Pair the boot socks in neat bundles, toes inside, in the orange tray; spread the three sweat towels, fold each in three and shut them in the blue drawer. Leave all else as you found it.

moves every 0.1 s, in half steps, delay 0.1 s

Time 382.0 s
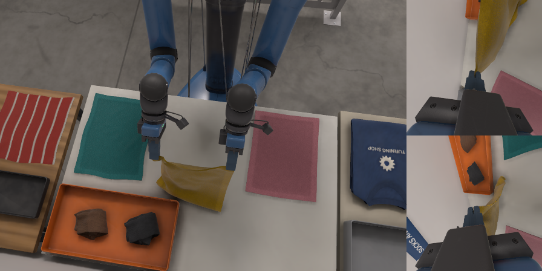C571 R457728314490577437512564576002e460734412 L516727304490577436512564576002e549733397

R506544550502500500500 L509546551504500499500
R506546550504500499500 L510546549504500499500
R508548549 L510546549504500499500
R508546549504500499500 L508548549
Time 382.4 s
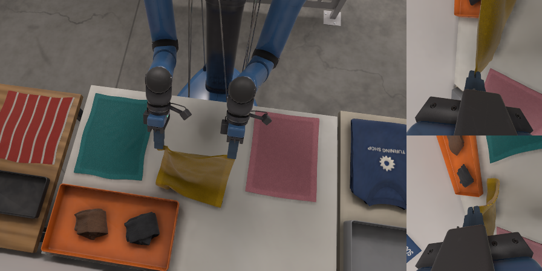C571 R458737324490578438512562577002e460738426 L517737314491578438513562577002e554738409

R508546549 L508548549502500501500
R508548549504502499500 L508548549504500501500
R506548550504502499500 L508546548
R506548550504500499500 L508548548504500499500
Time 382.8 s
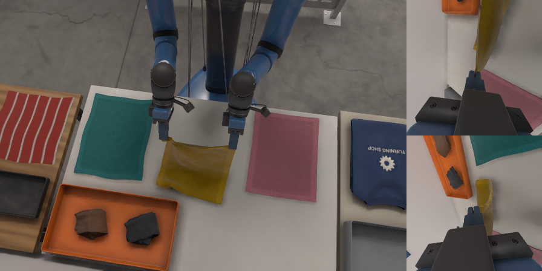C571 R460749336491580441513560579002e459741440 L519749326490580440513560579002e561740422

R508548548504500499500 L508548548
R508548548504500499500 L508548548504500499500
R508548549504500499500 L508548549504500499500
R508550549504500499500 L508550549504498501500
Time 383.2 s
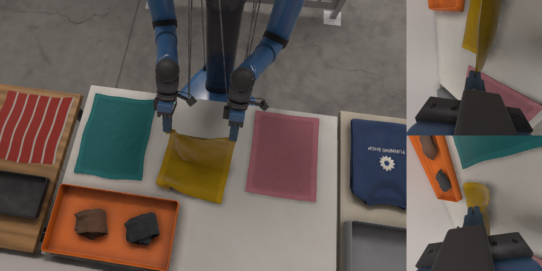C571 R462758345491581443513558580002e458740454 L521758336491581442514558580002e568741433

R508550548506500499500 L508550548504500501500
R508550548506500499500 L508550548506500499500
R508550548506500499500 L508550548506500499500
R508550548 L508550548506500500500
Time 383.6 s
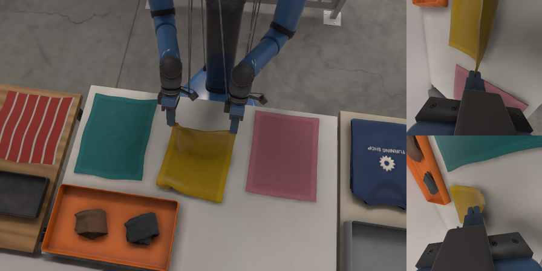C571 R464770356492583445513555582002e455738466 L523769347492583445513555582002e575739442

R508548549506500499500 L508550548
R509548551506500499500 L508548549504500499500
R509546551506500499500 L509546551506500499500
R509544551506500499500 L509544551506500499500
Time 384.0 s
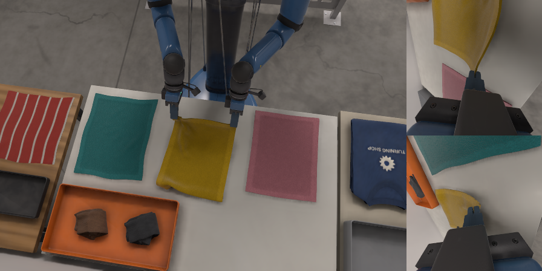C571 R466782369492586449514552585002e451735476 L525782359492585449514552584002e583737449

R507544554506500499500 L507542554506500500500
R508542556506500499500 L508542556508500500500
R509540553506500499500 L509540553508500498500
R506532542506500499500 L507530544
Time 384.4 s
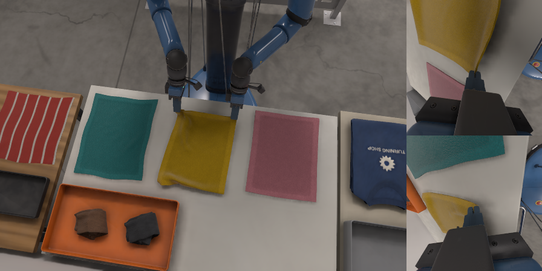C571 R467790379493587452514549586002e446731484 L526790370493587452514548586002e591734452

R505520528 L505520530504500501500
R504510516 L503512514
hold
hold
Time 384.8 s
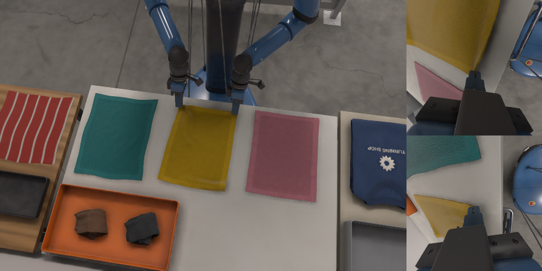C571 R468794385493588453514547587002e443730485 L528794375492588454514547587002e593733452

L498498500
hold
hold
R497502505 L501502504
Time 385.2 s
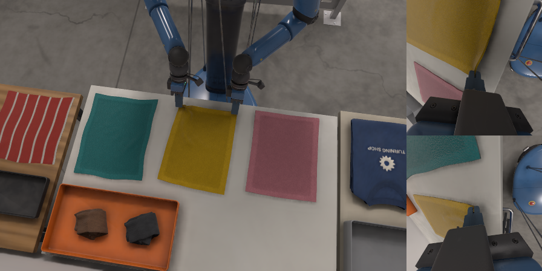C571 R468794384493588453514547587002e443730485 L527794375493588454514547587002e593733452

R496504509 L502504510
R493506514 L504506516
R492508518 L506508517
R494506516 L506506515
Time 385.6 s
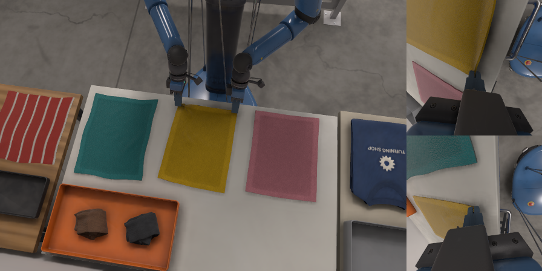C571 R467796387493588453514547587002e443729488 L528795378492588454514547587002e596732452

R496504509 L503504512
R497502505 L501502506
R499500502502500501500
R500500500
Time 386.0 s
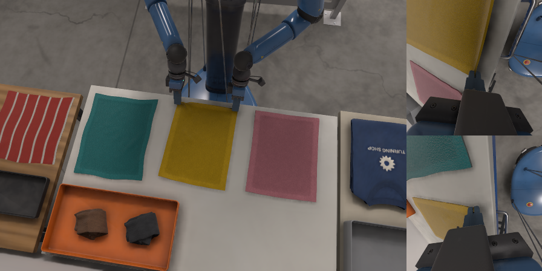C571 R466796389493588454514547587002e442728489 L529796379492588454514547587002e598732452

hold
hold
R500500502500500500513 L500500500500500498514
L500502500
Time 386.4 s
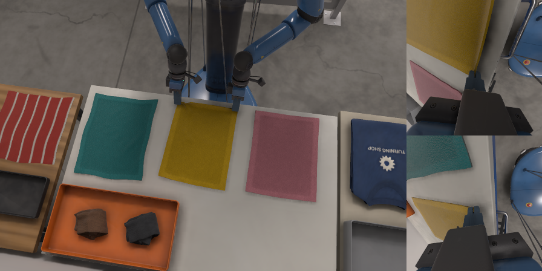C571 R466796389493588454514547587002e442728489 L529796379493588454514547587002e597732452

R500502506506500499500 L501504506506500499500
R501504512512500499500 L501504512512500499500
R502504518516502498500 L502502516516498498500
R503502520516500498500 L503502520516498498500
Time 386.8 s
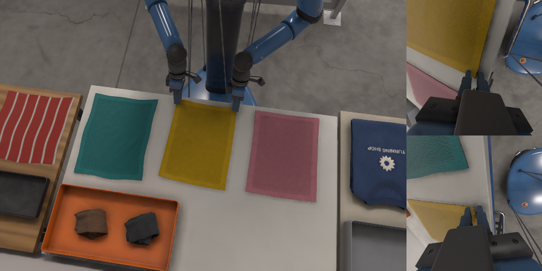C571 R467797392494592462515538591015e443729488 L529797382494592462514538591016e596732452

R504498517516500496500 L502498518516500498500
R503494514514500497500 L501494514514502497500
R501482506512500499500 L501482506512500497500
R500468498510500499500 L500468498510500499500
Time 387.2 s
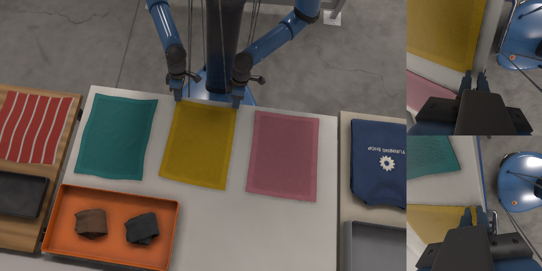C571 R467794394495596472515529595015e446730487 L529794384496596471515529595016e594733452

R497454486510500498500 L499454486510500499500
R497448478508500498500 L497448478508500498500
R498466484 L498466484
R499490494502500500500 L499490494502500500500
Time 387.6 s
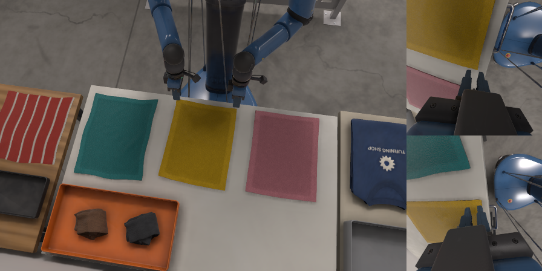C571 R467786391497597475515525596015e450732483 L529786381496597476516525596016e588735452

hold
L500500502
hold
hold
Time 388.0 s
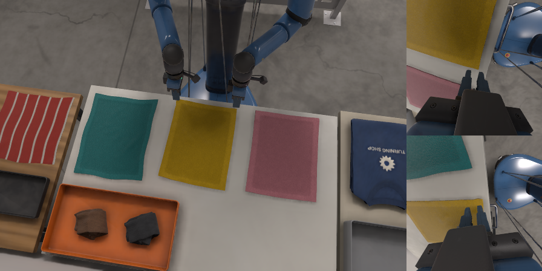C571 R466786391497597476515524596015e450732483 L529786381496597476515524596016e588735451

B500502500
B501508500
B501517500
L504500499 B502526500
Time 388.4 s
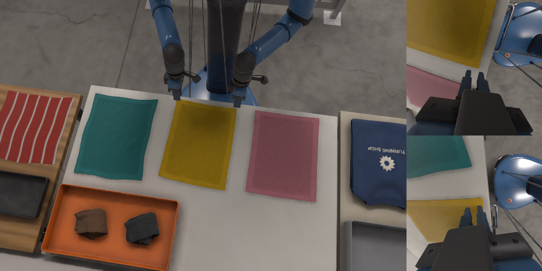C571 R469786390497597476515524596015e454732482 L531786381497597476516524596016e591735451

B502534500
B503541500
R506498499 B504546500
B504550499
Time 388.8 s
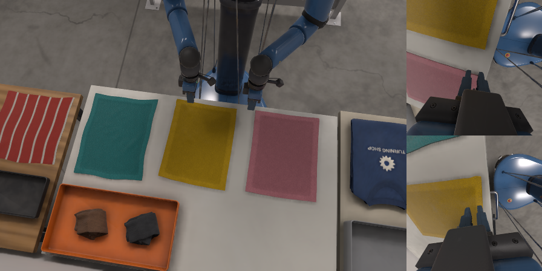C571 R487786386497597476515524596015e471732478 L549786377496597476515524596016e608735446

B504553499
B504555500
B504555500
B504555500
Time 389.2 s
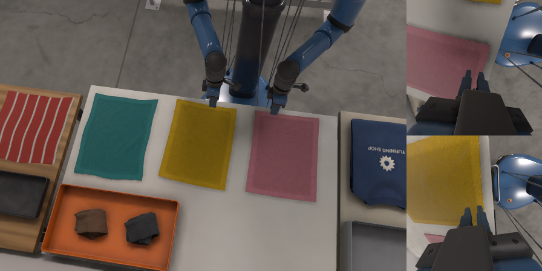C571 R514786380497597476516524596015e494732472 L576786370496597476516524596016e632735441

B504553500
B504549500
B503543499
B503537499
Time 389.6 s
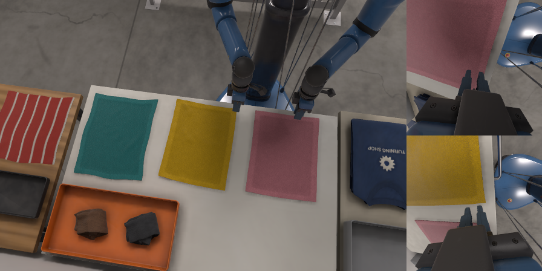C571 R533786375496597476516524596015e516733467 L595786366496597476516524596016e654735436

B502530500
B502523500
B501515500
hold
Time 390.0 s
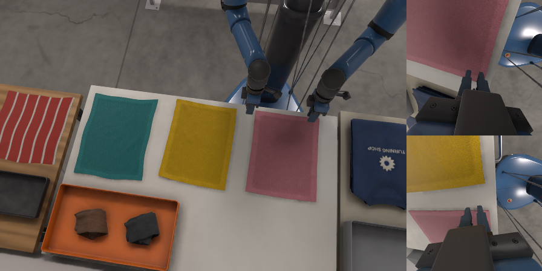C571 R544786373496597476516524596015e527733465 L606786363496597476516524596016e664735433

hold
hold
hold
hold
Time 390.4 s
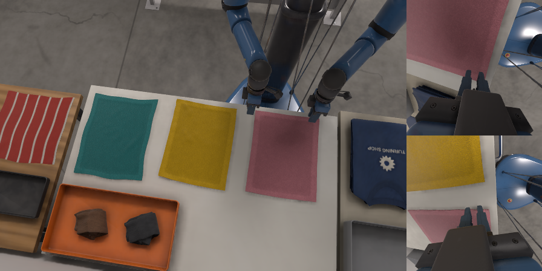C571 R542786373497597476516524596015e527733465 L605786363496597476516524596016e664735433

hold
B500500500
R500506500e500508500 L500506500e500506500
R498518500e500518500 L498516500e500518500
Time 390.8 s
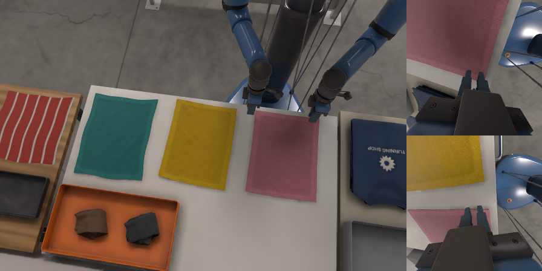C571 R543787373497597476516524596015e527733465 L605787363496597476516524596016e664736433

R498520500e500522500 L498520500e500522500
R500512500e500514500 L500512500e500514500
hold
hold
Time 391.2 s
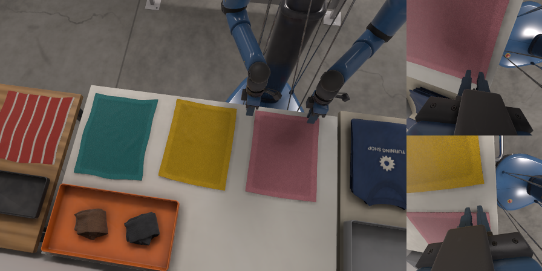C571 R543789373497597476516524596015e526736465 L605789363496597476516524596016e664739433

hold
hold
R510504506504500499510 L508504506504500499510
R523508511510500499500 L517508510510500498500
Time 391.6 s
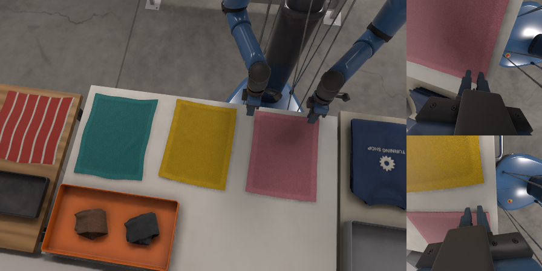C571 R544790374497597477516523596015e526736464 L606790364496597477516523596016e664738434

R536510513514500498500 L527512516514500498500
R541512516516500498500 L534514518516500498500
R537512515514500498500 L529512515514500497500
R526508512510500498500 L519508512510498498500
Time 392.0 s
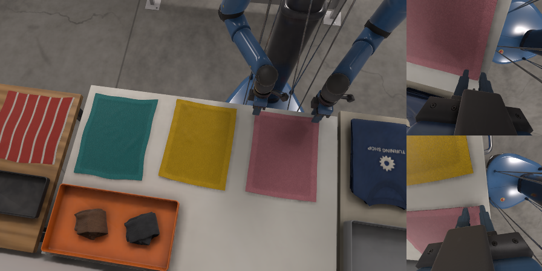C571 R552792377498599488516512598025e523738458 L612792367498599488516512598026e662738437

R512504507506498499500 L508504506506498499500
L500500502502500500500
L500500500
hold
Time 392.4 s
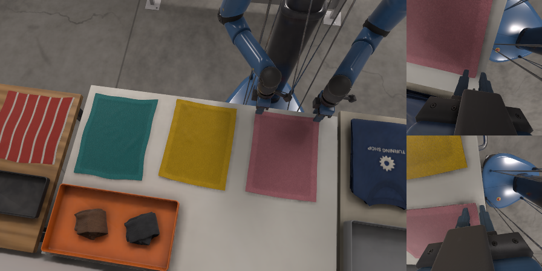C571 R553793378498600490515510598025e523739457 L613793368499600490516510598026e661738438

hold
R500508498 L502508500
R500518498 L506518499
R502522500 L506522500
R502520500 L504520501
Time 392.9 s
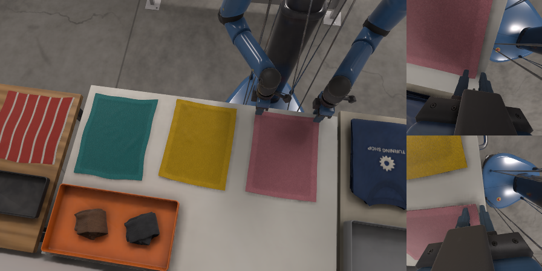C571 R553796377498600490515510598025e523739456 L614796368499600490515510598026e661738439

R500516500 L502516500
R500512500 L502512500
R500508500 L500508500
R500504500 L500504500
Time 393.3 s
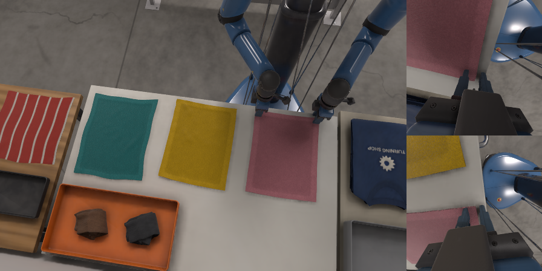C571 R554799377498600490515510598025e523739456 L614799368499600490515510598026e661738439

R500504500
L500504500
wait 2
R500504498500500500494 L500504498500500500494
R499504494 L499502494
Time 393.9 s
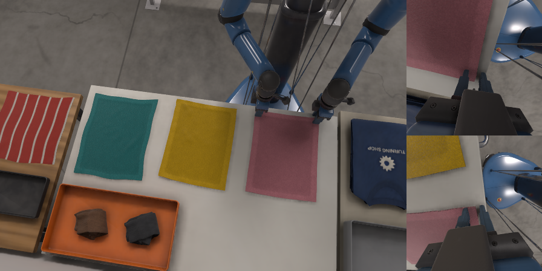C571 R554799377498599490515510598025e523739456 L614799368499600490515510598027e661738439

R498502492 L498502490
R498502490502500500494 L499502488500500500494
R497502488 L499502488
R498502490500500500495 L499502490502500500494
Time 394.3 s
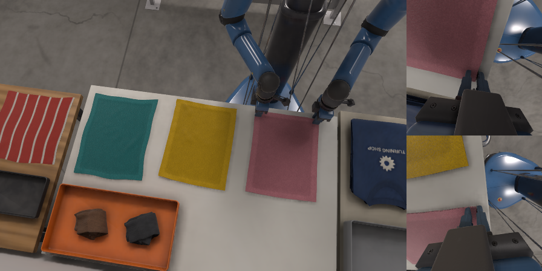C571 R553799375499600491515510598015e524739455 L614799366498599490515510598017e660738438

R499502494
R499504496500500500497 L500502498500500500496
hold
R500504498500502500497 L500504498500500500497
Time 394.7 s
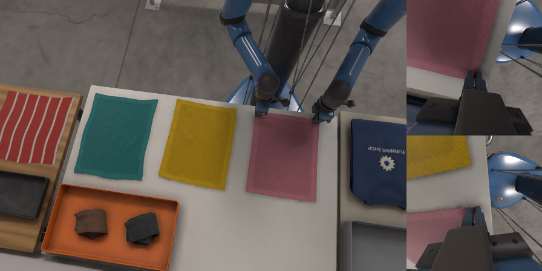C571 R553799375499600490515510598008e525740455 L614799365498600490515510598007e659739437

hold
hold
R500502498502498501532 L502502500501500498533
R500498498 L502498500
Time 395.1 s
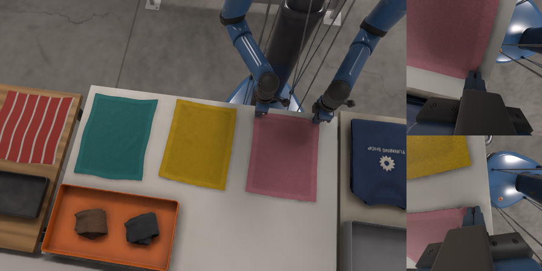C571 R553798375499600490516510598005e525740455 L614798365499599490516510598004e659739437

R500494500506500499500 L500494502506500499500
R501490504510500498500 L501490504510500499500
R500490502508500500500 L501492504510500499500
R500494500504500501500 L500494502
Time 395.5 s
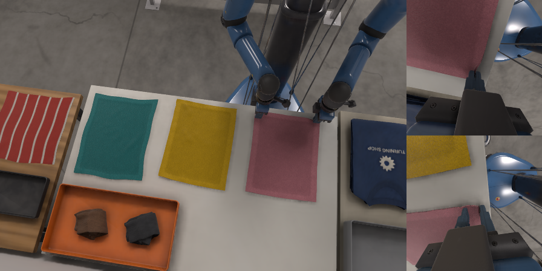C571 R553796375499600495516505599038e526740453 L614796365499600495516505599003e657739436

R500496500502500500500 L500496500502500500500
hold
L500500500
hold
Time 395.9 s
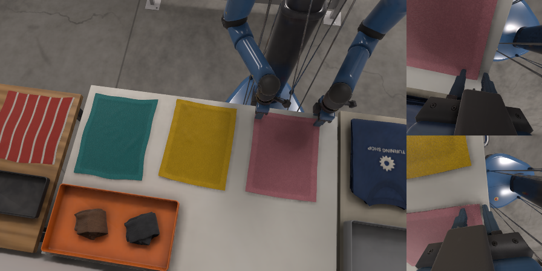C571 R553796375500600496516504599038e526741452 L614796365499600496516504599038e657740435

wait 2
R501508504 L502506501
R500514506502500500500 L502512501502500500500
R499512504 L502514501
R500510500 L500512500
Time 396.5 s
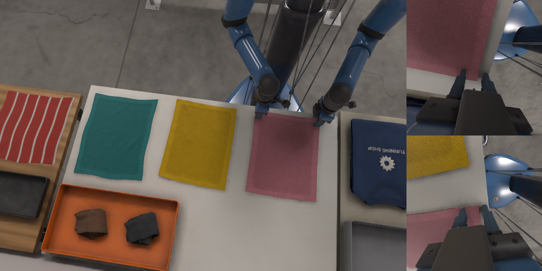C571 R553798376500600497516503599038e526740453 L614798366500600497516503599038e657740435

R500508500 L500508500
R500506500 L500504500
L500504500
hold
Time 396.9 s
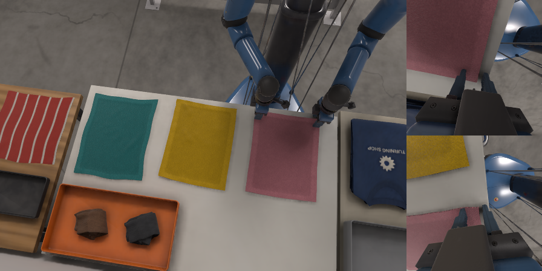C571 R553799376500600497516503599038e526740453 L614799366500600497516503599038e657740435

hold
R499504496500500500494 L500504498500500500494
R500504494 L500504494
R500504492 L499502490
R498504490502500501494 L499502488
